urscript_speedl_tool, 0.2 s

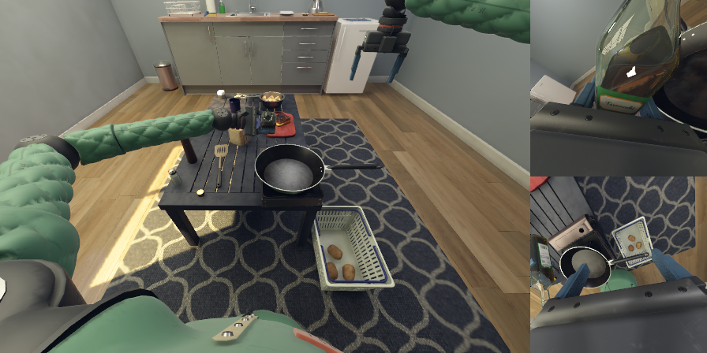R 354 200 662, 0 100 0, 98 0 -21, 110. L 27 390 698, 96 21 20, -3 77 -63, 62. Camera 655, 0 71 70, 100 1 0

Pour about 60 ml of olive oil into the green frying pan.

speedl(in_tool([0.000, 0.001, 0.000, 0.00, 0.00, 0.00]), a=5) # right
rq_move(0) # right
speedl(in_tool([-0.028, -0.030, 0.183, 0.35, -0.20, 0.56]), a=5) # left
rq_move(136) # left
